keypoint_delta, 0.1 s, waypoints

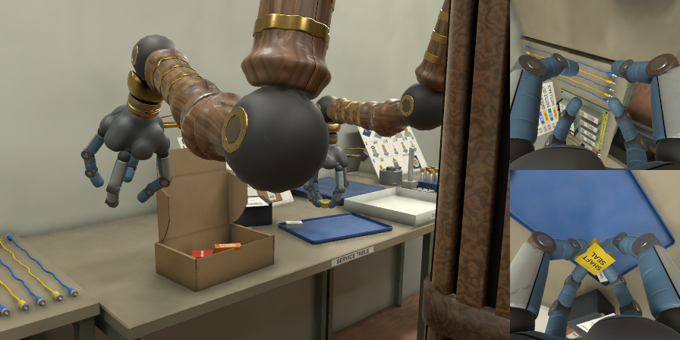R 220 352 1469, 0 100 0, -88 0 -48, 37, tips 0 -28 177, 28 0 178, 0 29 178, -29 0 178. L -268 201 957, -35 87 36, 93 35 6, 70, tips 0 45 179, 45 0 179, 0 -44 179, -44 0 178. Base. Camera 442, 0 17 99, 100 0 0

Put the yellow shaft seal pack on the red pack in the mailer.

R474497454490501489511501511t500522487i467500480m500467480r533500480 L500500499505501503496499503i500500500m500500500r500500500 B500500500
